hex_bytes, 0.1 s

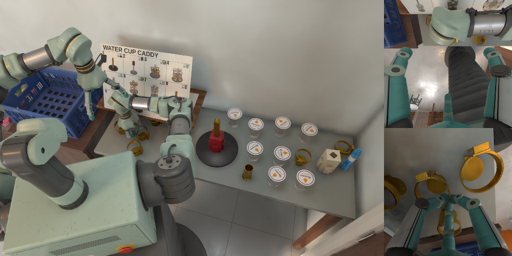R -355 1029 706, 1 100 0, -93 0 -37, 0, tips 0 -7 146, 5 5 145, -3 5 145. L -372 689 628, 0 100 0, 98 0 22, 142, tips 0 82 147, 71 -41 147, -71 -41 147. Base. Camera 1859, -6 82 57, 100 7 0

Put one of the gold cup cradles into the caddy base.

81A7E17A7800800800FF280080080080F7FB8077EC7FD80C800800800800800800000800800800800800800800800800800800800
